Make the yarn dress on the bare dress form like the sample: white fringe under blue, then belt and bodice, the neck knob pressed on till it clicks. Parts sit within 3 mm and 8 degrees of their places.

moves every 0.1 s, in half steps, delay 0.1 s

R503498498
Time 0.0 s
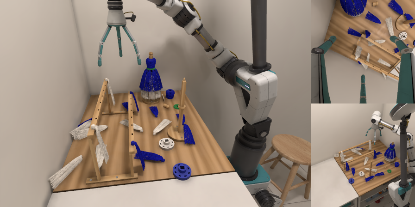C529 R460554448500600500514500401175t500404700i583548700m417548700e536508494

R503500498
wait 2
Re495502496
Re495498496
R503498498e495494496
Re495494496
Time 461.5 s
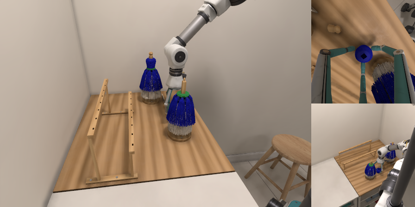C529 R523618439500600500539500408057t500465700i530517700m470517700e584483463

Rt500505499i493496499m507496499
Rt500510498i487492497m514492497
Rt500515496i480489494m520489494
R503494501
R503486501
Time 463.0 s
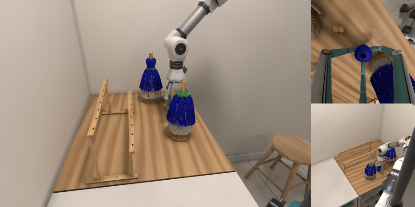C529 R523609439500600500539500408049t500470698i527515699m473516699e583473463

R505378484500496500500
R507354475500494500500
R507338468500494500500
R509332463500494500500
R510330457500494500500
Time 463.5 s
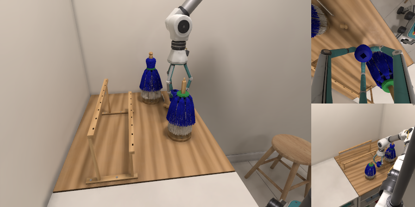C529 R523586435499600500542500409049t500470698i527515699m473516699e584453461

R511332450499494498500
R515336441499492498500
R515344429499492498500
R518372414497492499500
R518408402497494499500
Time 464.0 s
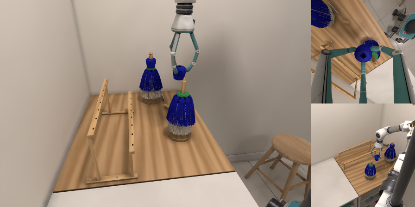C529 R525554424500600500546500411049t500470698i527515699m473516699e591430456

R517456412497494499500i481491495m517488495
R513492430
R509508458
hold
hold
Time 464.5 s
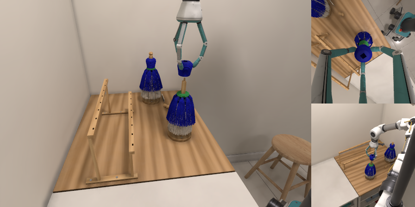C529 R527547410500600499549499413049t500470698i526516699m473515699e591424451

Ri482489495m519490495
hold
hold
R503508498500496500500
R503518498500494500500
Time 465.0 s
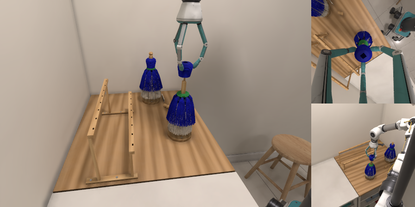C529 R527548409500600498549499413049t500470698i527515699m473516699e590425451

R505526497
R503526498501496502500
R504526500
R504522500
R504514500
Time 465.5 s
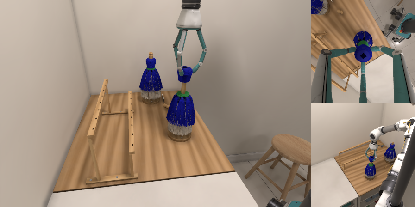C529 R527553409500600499551499414049t500470698i527515699m473516699e588427451

hold
hold
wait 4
R503500501
hold
hold
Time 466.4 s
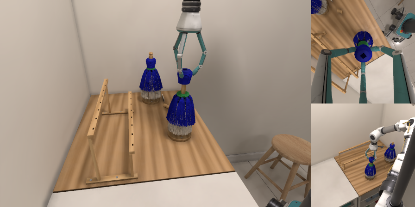C529 R528555409500600499551499414049t500470698i527516699m473516699e588428451

hold
hold
R503514501
R503532501500500500500
R502548499
R502552499
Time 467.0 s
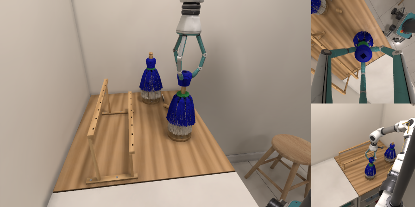C529 R528558409500600499551499414049t500470698i526516699m473516699e587429451

R503546501
R503534501
Rt500511498m519488494
hold
hold
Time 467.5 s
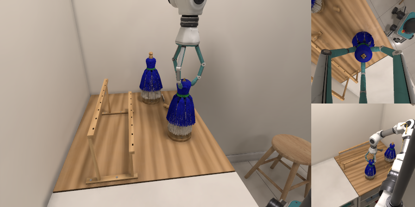C529 R527565409500600498551499414049t500470698i526516699m473516699e583435451

hold
R503500501t500509498i487491496m515492496
Rt500503500i495497499m505497499
Rt500499500i501500500m499500500
Rt500499500i501501500m499500500
Rt500498500i501501500m499500500
Rt500497500i502501500m498501500
Rt500498500
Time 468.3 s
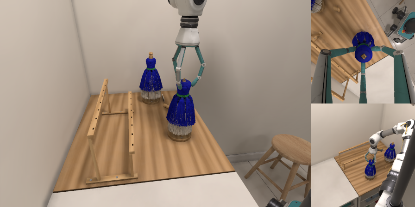C529 R527566409500600499551499414055t500467699i529518699m470517699e583435451

hold
R503494498t500498500i503501500m498501500
R503482498t500496500i504501500m497502500
R503464498t500496501
R503444498t500497501
R502432503500498500500t500502500i498499500m503498500
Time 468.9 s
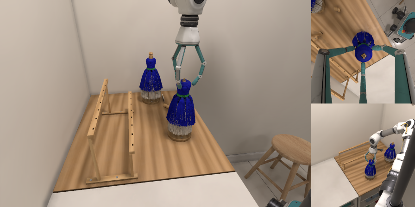C529 R527563409500600499551499414063t500462699i533519699m467519699e585432451

R491436533501486502500t500508500i493496500m508495500
R479454569505472504500t500512500i490494500m510494500
R469494607507454508500t500511500i490494500m510494500
R466534630512440509500t500502499i497498499m504498499
R473578635515430510500t500507498i491495498m510494497
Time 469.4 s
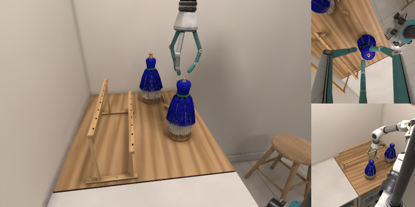C529 R524554418498600500561501421041t500474699i524514699m477513699e590430455

R481608628519422510500t500502500i498499500m501499500
R496632615521418509500t500504500i495497500m505497500
R504644604525414507500t500498502i502501502m497502502
R510652595526414506500t500499501
R511658588527414503500
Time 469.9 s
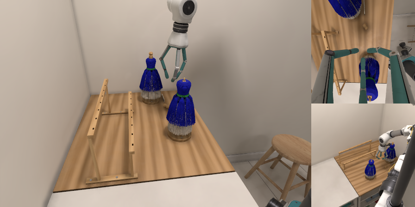C529 R519575443490599508592512462029t500478699i518510699m483510699e590443461

R512658583526420501500
R510654575525428500500
R508636562521442500500
R503612546516458500500
R502572529512474500500
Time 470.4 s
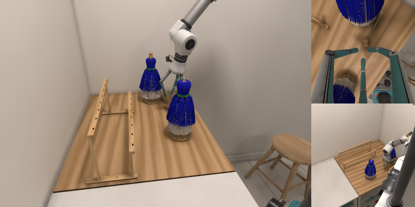C529 R520606460483597517598515516033t500477700i520511700m480511700e585463464

hold
R503510505503496501500
R504500500
hold
hold
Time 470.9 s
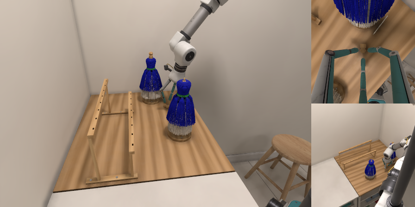C529 R519616464481596519595514528033t500477700i520511700m480511700e584472464

hold
hold
R502496496
hold
R502496496
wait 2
R502512499
R498528501501502502500
R497542502
R494542506t500503500i498499500m502499500
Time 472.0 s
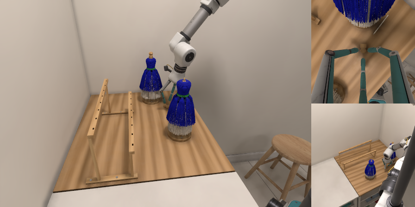C529 R519617464481596519595514527033t500477700i520511700m480511700e584474464

R496534505t500504499i494497498m506497498
R498524504t500502500i498499500m502499500
hold
hold
hold
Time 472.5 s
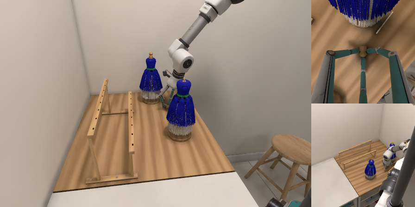C529 R518624465480596520595514527027t500479699i517510700m483510699e584482463

Rt500503500i497498500m502499500
Rt500505500i495497500m504497500
Rt500505500
Rt500501500i498499500m500499500
Rt500507497i491494496m508495497
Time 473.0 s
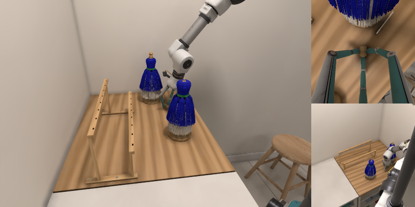C529 R517624465480596520595514527020t500483700i514509700m486508699e584482463

Rt500512496i485491494m514492495
Rt500507497i491494496m508496497
R505490497t500508498i489493496m509495497
R508480493t500510497i487491495m511494496
R511458491m512493495
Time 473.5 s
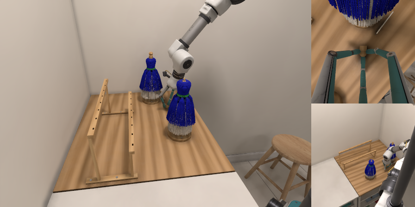C529 R518624465480596520595514527016t500485699i512508699m488506699e584482463

R515444487
R514450488
hold
hold
hold
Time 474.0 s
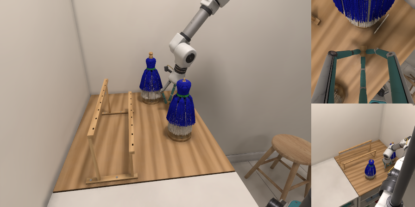C529 R519617463480596520595514527016t500485699i512508699m489506698e584473464

hold
R506476487489508504500
R509456476477516508500
R512438468468522513500
R512432464465526515500
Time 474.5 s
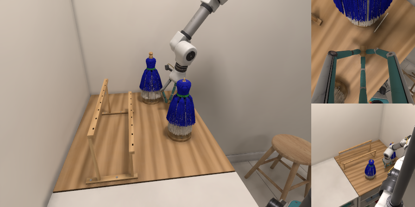C529 R520614462479597516596517523016t500485699i512508699m489506698e585469464

R510432465462526515500
R509434467464526514500i487490495
R509438472466524513500
R509442472466524510500
R510444469465522508500
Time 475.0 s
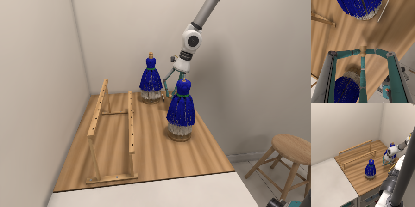C529 R521602454472596497596528502015t500485699i512508699m489506698e591456466

R511446466465522508500
R510442465463524507500
R511436462460526507500
R512424456453528506500
R514414451445530504500
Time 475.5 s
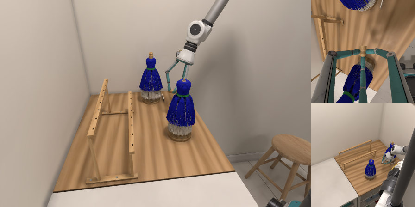C529 R522589446465591477593530477015t500485699i512508699m489506698e609455477

R514404444435534503500
R516396438429536501500
R515392434426536499500
R514392432422534496500
R513394430420530493500
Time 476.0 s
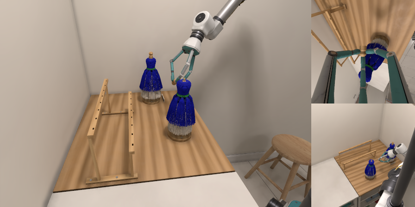C529 R524571435457577452584515448015t500485699i512508699m489506698e626458483

R514398428420528488500e565562514
R514408423419524486500e552566510
R515422420419520484500
R513450421427516484500
R509478431437512485500
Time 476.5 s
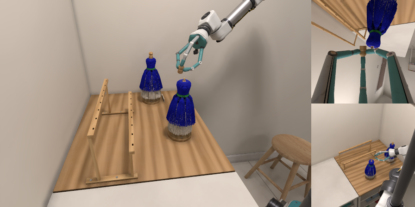C529 R526551419450547427572475435015t500485699i512508699m489506698e640469486

R506506450455508489500
R504522470
R502526487
R502522495
hold
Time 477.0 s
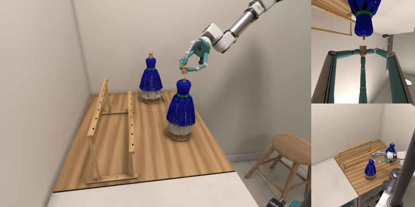C529 R528550410449527419566452442015t500485699i512508699m489506698e641481486

R501506497
hold
hold
hold
hold
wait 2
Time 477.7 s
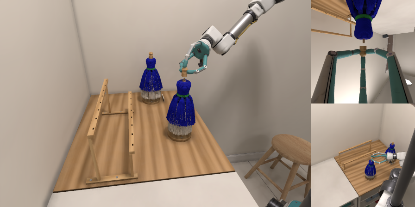C529 R528551410449527419566452442015t500485699i512508699m489506698e640481486

R498498497
hold
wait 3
R502502496
R503506494
R503508494
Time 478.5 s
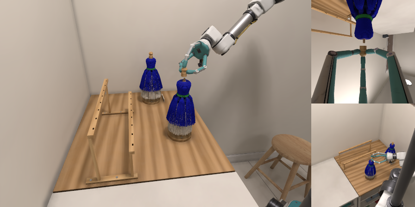C529 R527551409449527419566452442015t500485699i512508699m489506698e640482486

R504508495
R502510496
R502512496
R501508497
R501506497502500499500
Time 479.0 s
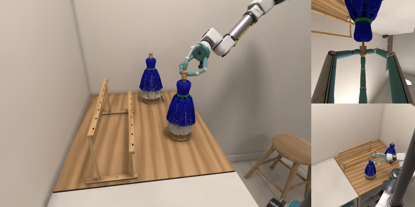C529 R528553409449527419566452442015t500485699i512508699m489506698e640483486

Rt500511497i486488494m515491494
Rt500513496i485486493m517490493
Rt500514495i483485491m520489491
hold
R501502497
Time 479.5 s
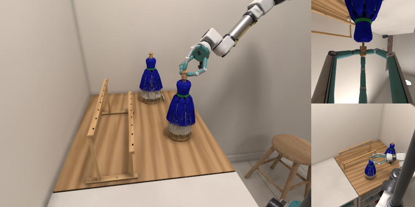C529 R528554409449527419566452442015t500486698i511508699m488506698e639483486

R501496497i483485492
R500490496
hold
R500496496t500512497i485487493m515491494
R500504496t500509498i488490495m511493496
R500508496t500510497
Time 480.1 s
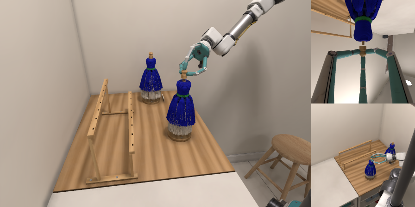C529 R528553409449528419566452442015t500484699i512506699m489506698e639482486

R501508497i488491495m511494496
Rt500512497i487490495m513493495
Rt500513496i486488493m516491493
Rt500514495i484486492m518490492
Rt500515495i483486492m519489491
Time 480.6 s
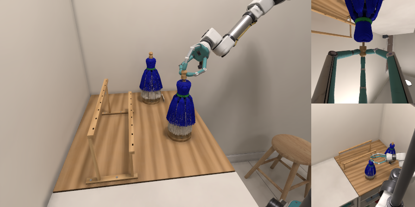C529 R527553409449527419566452442015t500485699i511507699m488506698e639483486

hold
Rt500514495
R504496500
R506490503
R506492503
R504496502
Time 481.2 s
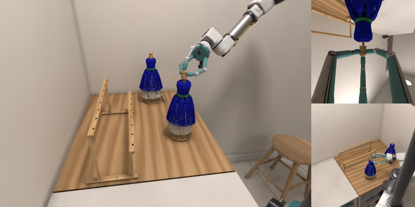C529 R528553409449528419566452442015t500485699i512507699m489506698e640482486

R502504499t500510497i488490495m511493496
R501508497
R501508497
hold
hold
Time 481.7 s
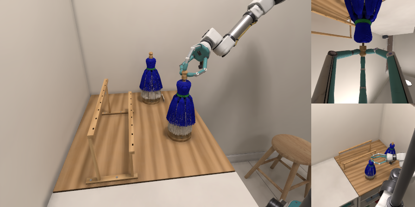C529 R528554409449528419566452442015t500485699i512507699m489506698e640482486

hold
hold
R501506497t500517494i479485490m521488490
R501512497t500526489i468479483m531482483
R501518497t500527489i468479482m532482483
R501518497i467478482
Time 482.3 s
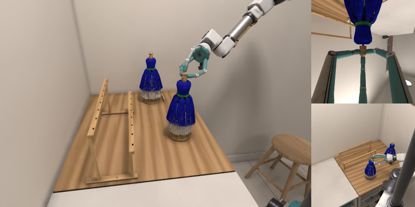C529 R528556410449528419566452442014t500486698i512507699m490506698e639483486

R501518497m531481483
R501522497t500529488i463475478m536478479
R501522497502500499500t500532485i460472474m541475475
Rt500535484i457469471m546473471
Rt500536483i455472471m545474473
